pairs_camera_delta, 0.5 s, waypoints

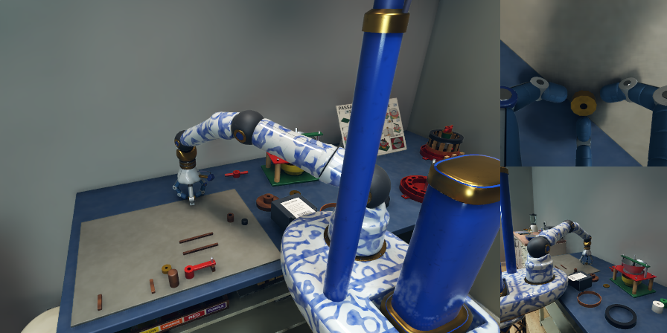R -229 130 1199, 0 88 47, -73 32 -60, 41, tips 0 -28 133, 25 14 132, -25 14 132. Base. Camera 686, 0 -88 -47

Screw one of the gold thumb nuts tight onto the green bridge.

position x=+0 y=+0 z=+0 grip=-17 thumb thumb_x=+0 thumb_y=+7 thumb_z=+0 index index_x=-7 index_y=-4 index_z=+1 middle middle_x=+8 middle_y=-5 middle_z=+1 | base forward=+0 left=+0 turn_left=+0.0
